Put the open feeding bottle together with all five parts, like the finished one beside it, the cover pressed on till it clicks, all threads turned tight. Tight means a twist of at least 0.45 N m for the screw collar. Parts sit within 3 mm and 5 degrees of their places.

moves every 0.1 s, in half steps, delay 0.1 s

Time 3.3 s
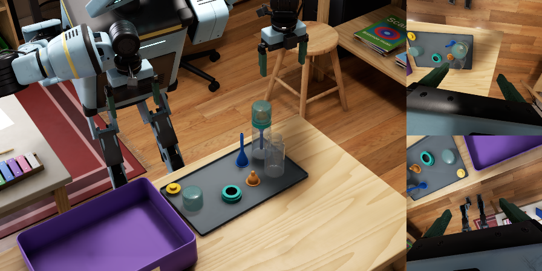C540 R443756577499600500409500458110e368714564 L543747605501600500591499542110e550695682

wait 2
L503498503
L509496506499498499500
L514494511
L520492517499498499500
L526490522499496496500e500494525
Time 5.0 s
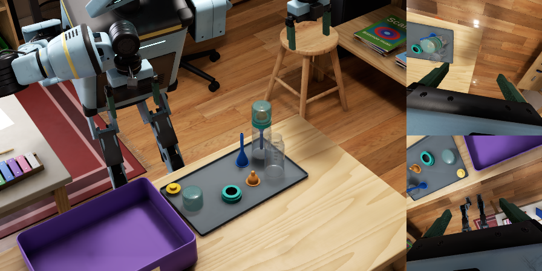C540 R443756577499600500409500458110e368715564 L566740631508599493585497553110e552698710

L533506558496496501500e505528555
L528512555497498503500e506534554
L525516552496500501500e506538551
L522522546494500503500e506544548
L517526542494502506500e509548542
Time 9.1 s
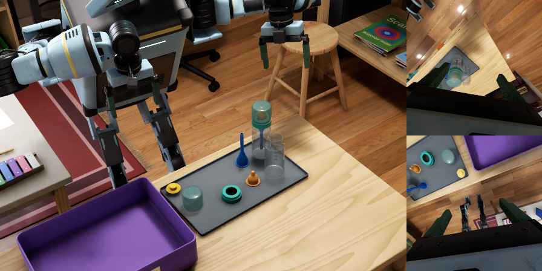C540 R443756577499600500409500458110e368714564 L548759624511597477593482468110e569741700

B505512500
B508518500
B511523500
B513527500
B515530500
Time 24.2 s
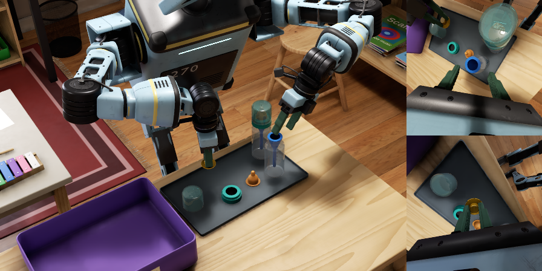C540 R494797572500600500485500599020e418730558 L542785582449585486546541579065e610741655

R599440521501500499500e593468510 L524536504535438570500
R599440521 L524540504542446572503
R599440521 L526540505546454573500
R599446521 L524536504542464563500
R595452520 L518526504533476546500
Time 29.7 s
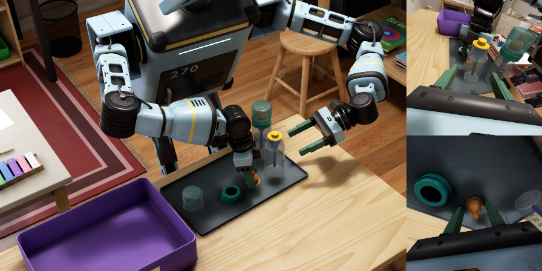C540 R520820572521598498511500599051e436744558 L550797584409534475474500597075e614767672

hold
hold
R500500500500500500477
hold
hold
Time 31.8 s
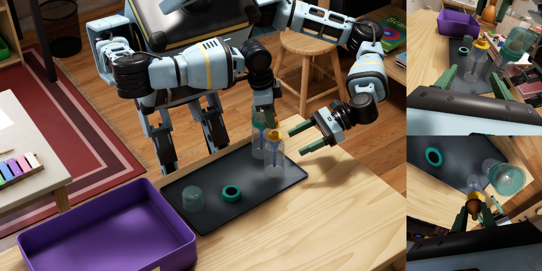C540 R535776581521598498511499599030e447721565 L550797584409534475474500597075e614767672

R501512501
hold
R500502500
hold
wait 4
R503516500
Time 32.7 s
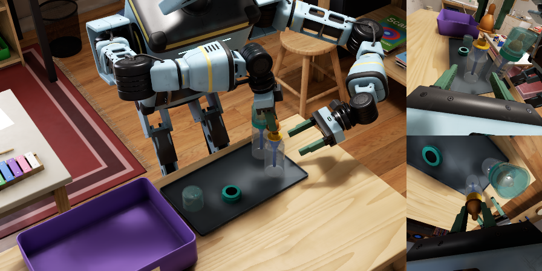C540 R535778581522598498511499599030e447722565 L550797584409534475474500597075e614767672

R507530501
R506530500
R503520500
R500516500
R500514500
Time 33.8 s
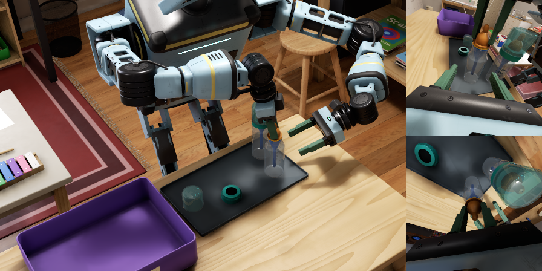C540 R536785581522598498511499599034e449725564 L550797584409534475474500597075e614767672

hold
R499496499
R497474497
R491452494499498501506
R474456483497494506500
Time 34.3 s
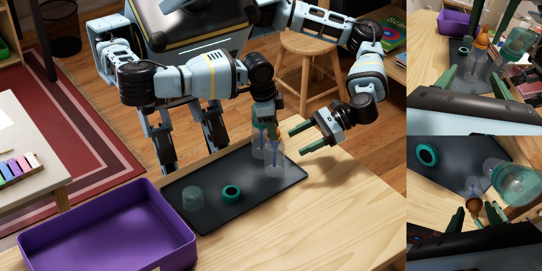C540 R536783581522598498511499599046e448724564 L550797584409534475474500597075e614767672

R454480469499490510512
R436522454502486513500
R424564446500482514508e450526479
R423590444499482516500e453538479
R426596447499482516507e455546481
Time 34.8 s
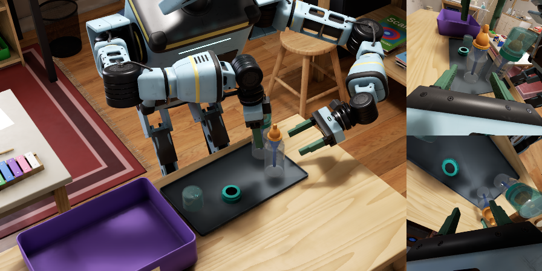C540 R520786570511599499498501600069e436727560 L550797583409534475474500597075e614767672

R430602451500484514500e462548482
R439598457502486513500
R456582468500490508500
R474558481500494506500
R490532493
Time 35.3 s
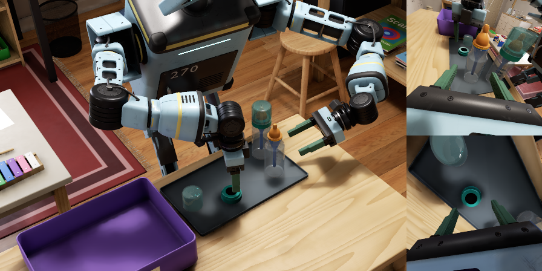C540 R505811558500600500485500599076e429739557 L550797583409534475474500596075e614767672

R499512499500500500503
hold
hold
R500500500
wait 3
R500514497499500501500
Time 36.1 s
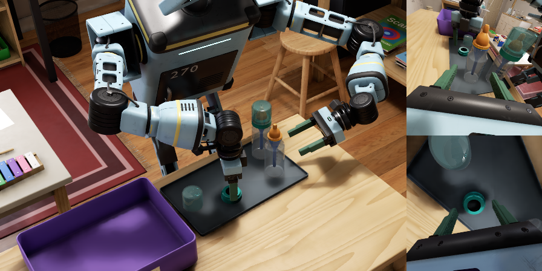C540 R504814558500600501485499599079e428740557 L550797584409534475474500597075e614767672

R500530497
R500534500
R501526499
R500516500
R500508500
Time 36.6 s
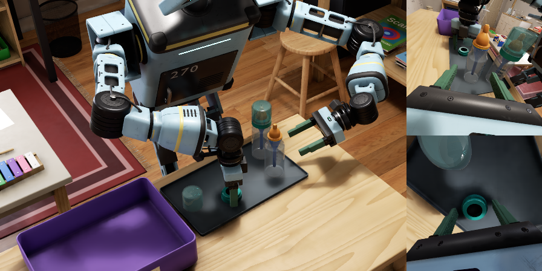C540 R504820558499600500485500599079e430743557 L550797584409534475474500597075e614767672

hold
hold
R500500500500502500475
hold
R500500500500500500500
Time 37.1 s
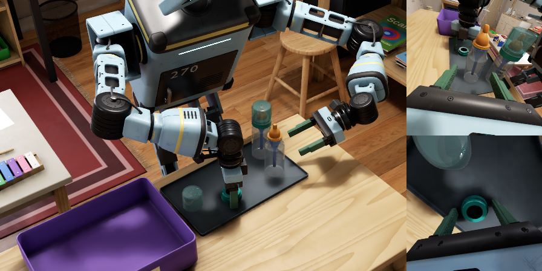C540 R504821558499600500486500599068e430744557 L550797584409534475474500597075e614767672

hold
hold
hold
R503474503500490500497 L496522499
R509444506500476500500 L492544500e489534497
R521412515500448500500 L489550500e487538499
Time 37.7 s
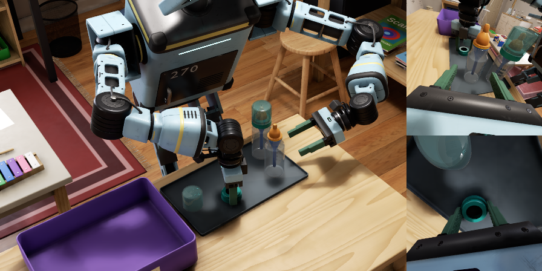C540 R504817558499600500480500598056e430741557 L550801583409535475474500597075e613770672

R534394525500420500500 L490544499
R541388532500402500500 L496528499
R544392532500392500500 L499512499
R546400533500388500500e540458516
R546412533500388500500e547466518
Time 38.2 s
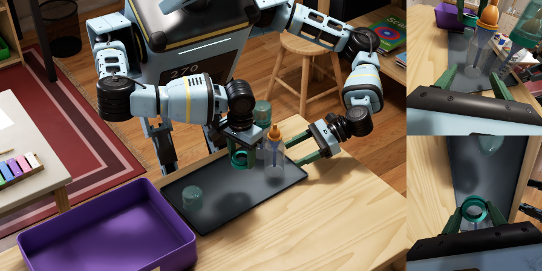C540 R514789565500600500414500551056e438728561 L548808583409534475474500597075e611774671

R546426533500386500500e547476518
R546440533501388501500e551484519
R547454532500388500500e548490519
R547466532500388500500e550494521
R544478532500388500500
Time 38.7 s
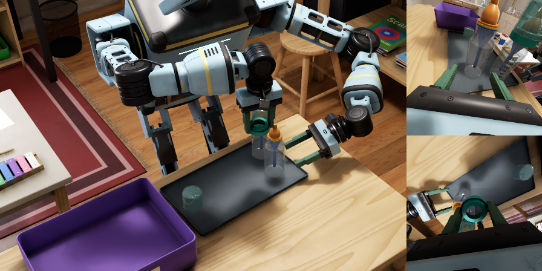C540 R526772573500600500409500458056e449724565 L548809583409534475474500597075e611774671

R543490531500394500500
R534510522500418500500
R521522515501446499500
R510518507501474499500
R503508500
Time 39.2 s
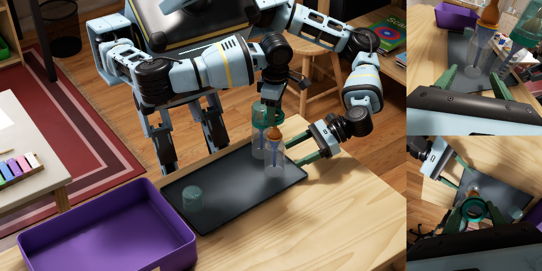C540 R536772581499600501473501404056e460728569 L548808583409534475474500597075e612774671

hold
hold
hold
R500524500499500501500 L480498497497500509500
R500546500 L458496495496500516500
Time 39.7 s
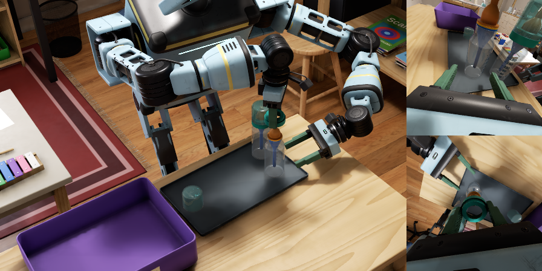C540 R536774581499600500473500404056e460729569 L546808583409532475474500596075e611775671

R500556500 L445498491497500511500e481536487
R500548497 L443498487499500507500
R500530500 L449500489
R500512500 L463500492
L479500496
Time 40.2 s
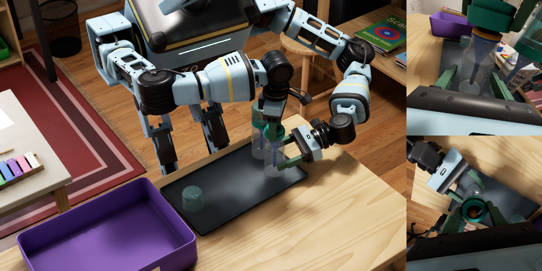C540 R536785581499600500473500404056e460734567 L533808580407526475474500597075e607782667

hold
hold
L500500500500500500469
hold
hold
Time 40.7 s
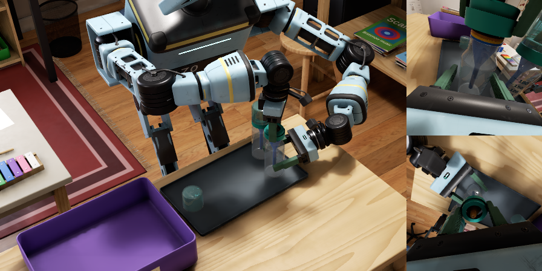C540 R536785581499600500473500404056e460734567 L532808580407526475474500597061e607782666

hold
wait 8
R501502504
R500504506
R501510504
R500514500
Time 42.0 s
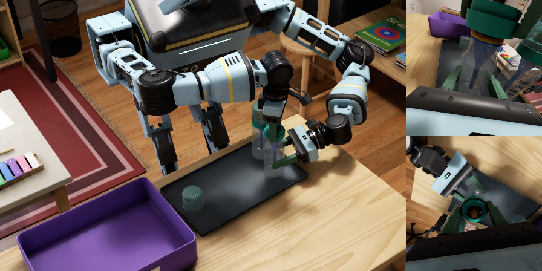C540 R536785581499600500473500404056e460735567 L532808580407526475474500597056e607782666

R500516500
R500514500
R500510500
hold
hold
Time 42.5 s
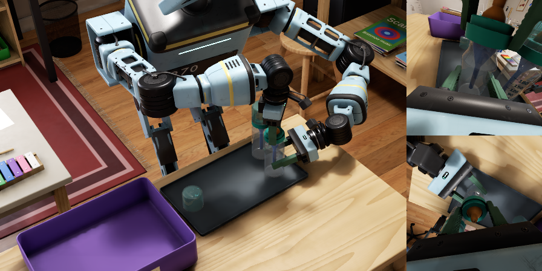C540 R536788581499600500473500404056e460736567 L532808580407525475474500597056e607782666

R500508500500500500490
R500510500500502500490
R500512500501518501490
R500512500501542501500
R500512500501574501500e501494501
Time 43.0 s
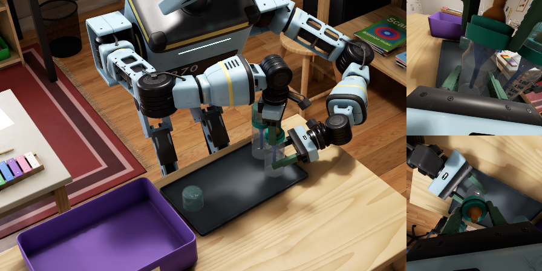C540 R536788581499600500464500407055e460736567 L532808580407526475474500597056e607782666

R501512501500602500500
R501512501500614500500
R501512501501616499500
R501512501499616499500
R501512501499616499500
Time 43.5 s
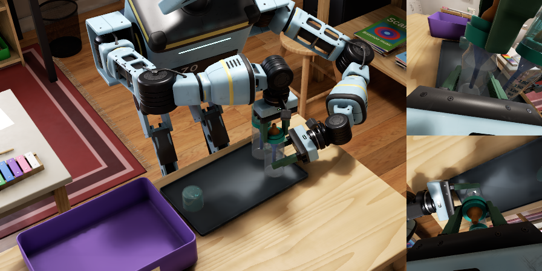C540 R536789582499600501403499477055e460733567 L532808580407525475474501597056e607782666

R501512501499616499500e497488500
R500512500500616500500e501488501
R500512500499616501500e501486504
R501512499499618501500
R500512500499618501500
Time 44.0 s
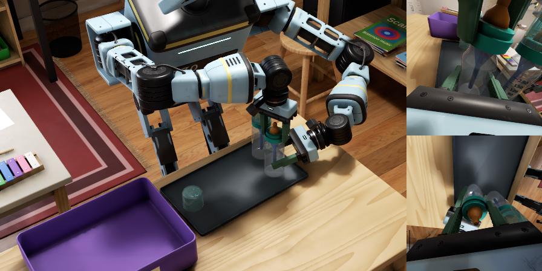C540 R536789582500600501433500575055e459729568 L532808580406525475474500597056e606782666

R500512500500616503500
R500512500500616503500
R500512500500616503500
R500512500500618503500e506482508
R500512500500616503500e509478511
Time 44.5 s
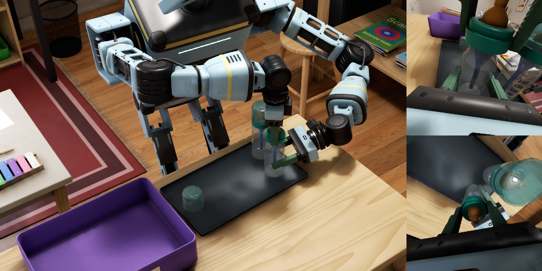C540 R536789582501600500535499594055e459725569 L532808580406525475474500597056e606782666

R500512500501616504500
R500512500501616504500
R501512501503616503500
R500512503503616503500
R499512501503616503500
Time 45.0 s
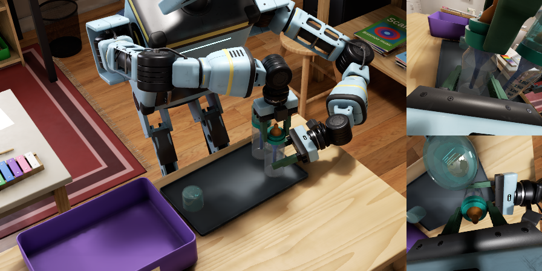C540 R536789581500600499599500512055e461720572 L532808580406525475474499597056e607782666

R500512503503612500500e507480513
R500512503503596500500
R500512503504574501500
R500512503504546501500
R501512501503524500500
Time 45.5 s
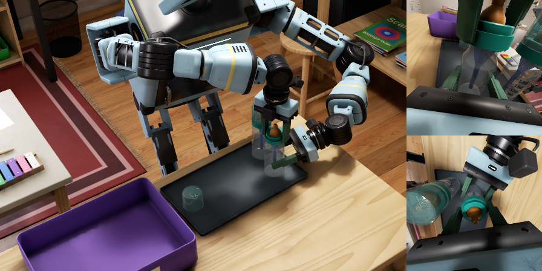C540 R536789581499600499575500434055e462715575 L532808580407526475474500597056e607782666

hold
hold
R501508501
R501504501500500500500
R501502501497498503500
R501502501496498504500
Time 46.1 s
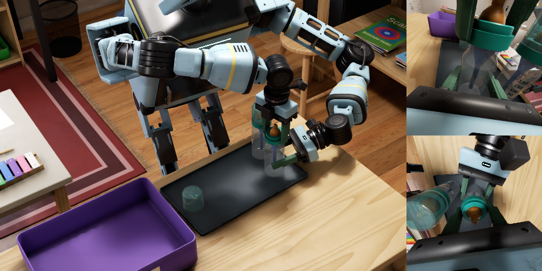C540 R536789581498600498571500429055e463714576 L532808580407526475474500597057e607782666

R501502501493500504500
R501504501492500506500
R501504501493500504500
R501504501496500504500
R500506500
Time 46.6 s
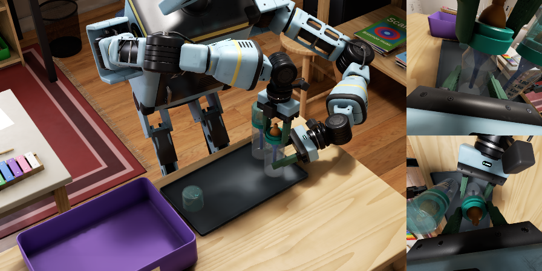C540 R536789581493599492571499429055e466713578 L532808580407525475474501597056e607782666

R500508500
hold
R500508500
hold
hold
R500508500499500501510
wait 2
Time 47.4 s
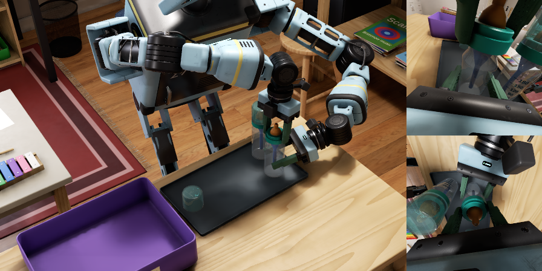C540 R536790581492599491571499430065e466714578 L532808580407525475474500597056e607782666

hold
R500500500501484499500
R500500500503454497500
R500498500503424497500
R499498499504402499500
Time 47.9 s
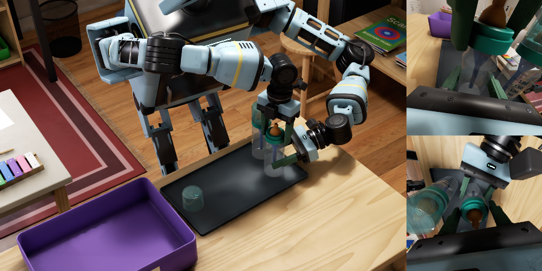C540 R537790581494599491581499442065e465714577 L532808580407526475474500597056e607782666

R500500500507392498500
R500500500507390501500
R499500499506388503500e486522483
R499500499506388503500
R500500500506388503500
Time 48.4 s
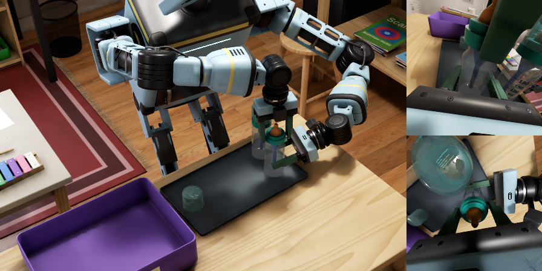C540 R536790581501600497588500547065e460722571 L532808580407526475474500597056e607782666

R500500500504388504500
R500500500501386504500
R500500500499386501500
R500500500500388500500e500510497
R499500501500388500500
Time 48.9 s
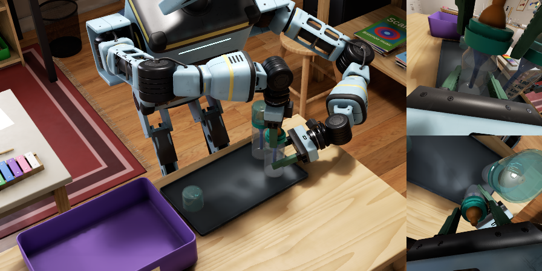C540 R536790581500600500502500600065e460728569 L532808580407526475474500597056e607782666

R500500500500388500500
R499500499500388500500
R500500500501388499500
R500500500500388500500
R500500500500388500500
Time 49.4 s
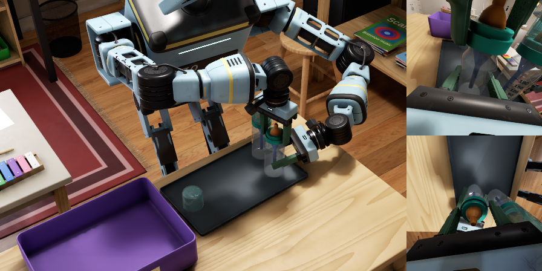C540 R536790581500600501414499550065e460732568 L532808580407526475474500597056e607782666

R500502500500388500500e499506499
R500500500500388500500
R500500500500388500500
R500500500501388499500
R500500500500388500500
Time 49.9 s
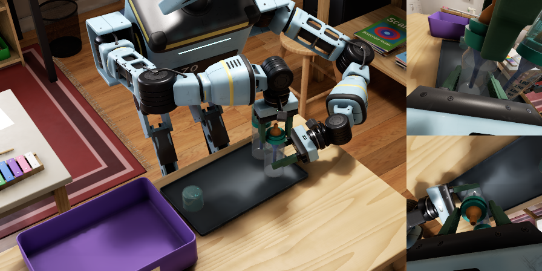C540 R536790582499600501414500449065e460735567 L532808580407526475474500597056e607782666

R500500500500396500500
R500500500500412500500
R499500499500438500500
R500500500500468500500
R500500500500488500489
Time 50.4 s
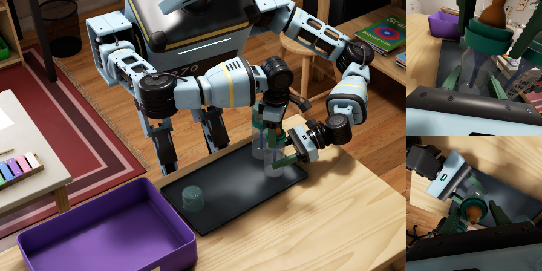C540 R536790581499600501476500403065e461737567 L532808580407526475474500597056e607782666

hold
hold
R500500500500500500497
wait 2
R500502500500500500490
R500504500499504499490
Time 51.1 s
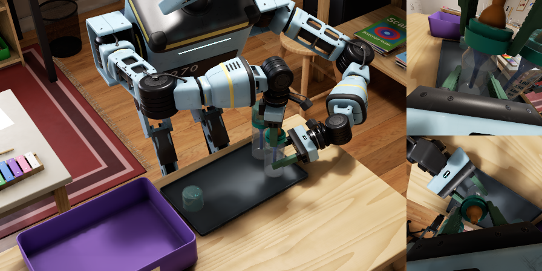C540 R536790582499600501479501402056e461737567 L532808580407526475474500597056e607782666

R500504500500520500490
R500504500500540500500e501490501
R500504500500570500500
R500504500500594500500
R500504500500606500500
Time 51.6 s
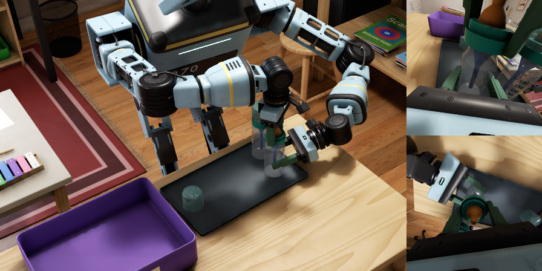C540 R536790582500600500442500418056e460735567 L532808580407526475474500597056e607782666

R501504501501606501500
R501504501501606501500
R501504501500608500500
R501504501501608499500
R501504501501608499500e497488500
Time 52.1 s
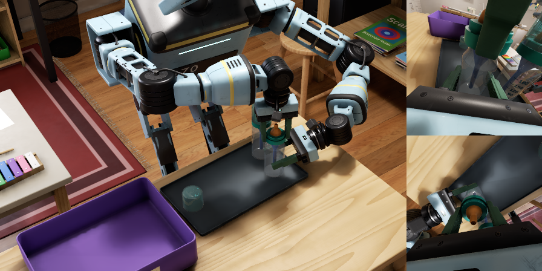C540 R536790582499600499400499504056e460733568 L532808580407526475474499597056e607782666

R501504501503608500500
R503504503503608500500
R501504501501606499500
R501504501501606499500e501484504
R503504500501606499500
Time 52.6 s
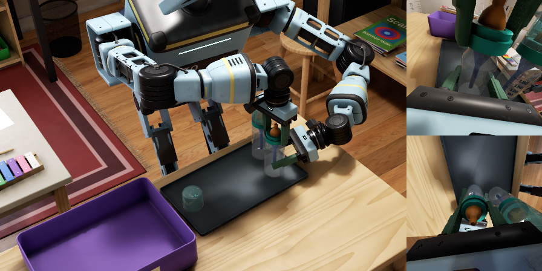C540 R537790582499600500450500587055e461729569 L532808580407526475474500597056e607782666

R503504500501606499500
R503504500501606499500
R501504501501608499500
R501504501501606499500
R501502501501606499500
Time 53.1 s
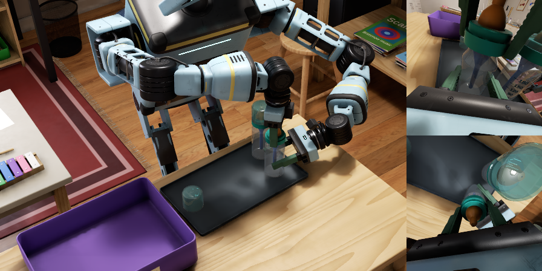C540 R537790581499600499537501593055e461726570 L532808580407526475474499597056e607782666

R501502501503606497500
R501502501503606497500e500480506
R501502501503606497500
R501502501501606499500
R503502503501608499500
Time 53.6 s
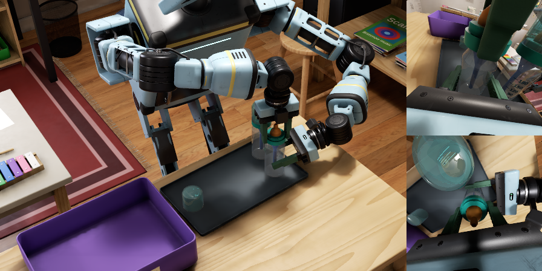C540 R536790581498600499600502509055e462720572 L532808580407526475474500597056e607781666

R503500503500604497500
R501500501501588496500
R501502501501570496500
R501500501500544497500
R501500501500522497500
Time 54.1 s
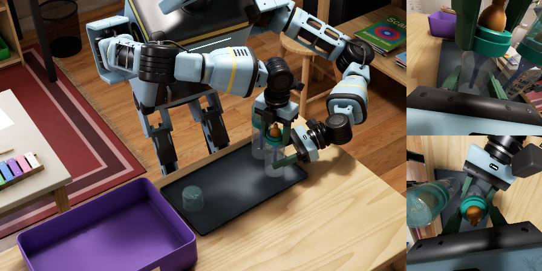C540 R536791581498600500575501434055e462716574 L532808580407526475474500597056e607781666

R501500501500510497500
R503502500
hold
hold
R503500500500498497512
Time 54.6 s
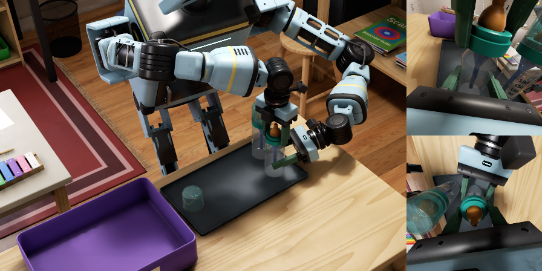C540 R536791581498600500570501429055e462716574 L532808580407526475474501597056e607781666

hold
hold
R500500500501500499500
R500500500501496499500
R500500500500470500500
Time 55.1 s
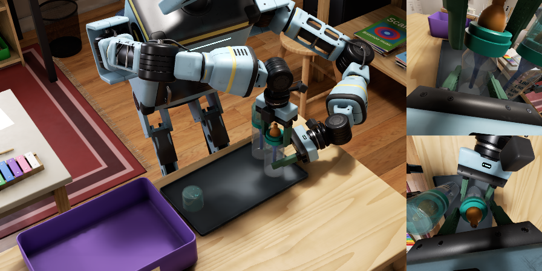C540 R537791581499600500571501430067e462717574 L532808580407526475474500597056e607782666

R500500500500438500500
R500500500500412500500
R501500499500398500500e500514494
R500500500500392500500
R501498501499390499500
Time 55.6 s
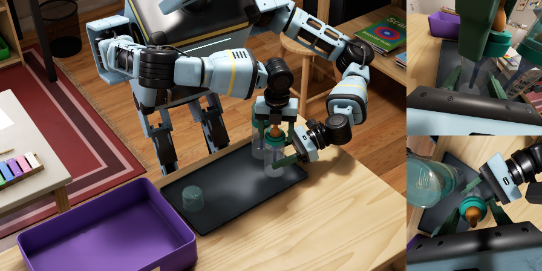C540 R537790581499600500600501503067e462721572 L532808580407526475474500597056e607782666

R501500501499390499500
R500500500500390500500
R500500500500390500500
R500500500500390500500
R499500501500390500500
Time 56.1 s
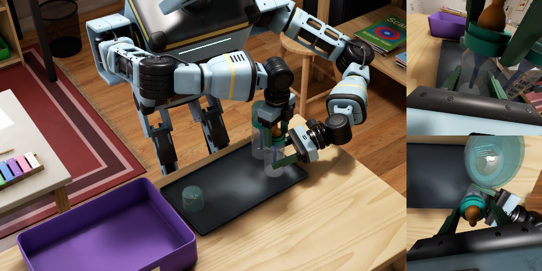C540 R537790582499600500547500588067e461726570 L532808580407526475474500597056e607782666

R499500501500390500500
R499500501500390500500e496510496
R500500500500392500500
R500500500500392500500
R499500501501390499500
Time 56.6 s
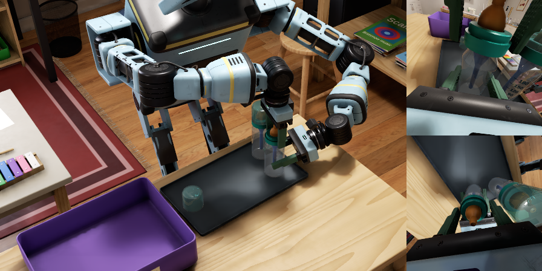C540 R537790582500600500448500586067e461730568 L532808580407526475474500597056e607782666

R497498500501390499500
R499500499500390500500
R500500500500390500500e503504500
R500500500500390500500
R499500499499390499500
